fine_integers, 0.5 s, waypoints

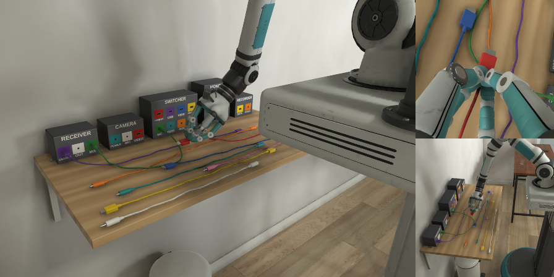R 549 65 985, 17 67 -73, 86 -46 -22, 4, tips 0 -7 146, 0 2 144, 7 10 146, -3 11 145, -9 -4 145. Base. Camera -161 588 1336, 71 -59 -38, -63 -77 1
54934,6495,98532,-21961,-11995,-6818,416,0,-695,14580,6,226,14399,674,986,14595,-326,1086,14476,-917,-361,14517,0,0,0

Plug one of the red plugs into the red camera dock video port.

54395,17897,98881,-25364,-6518,-8497,4944,0,2934,11141,-4172,1384,9061,-2035,-2852,9228,2003,-2816,9415,3365,1109,9345,6,5,0
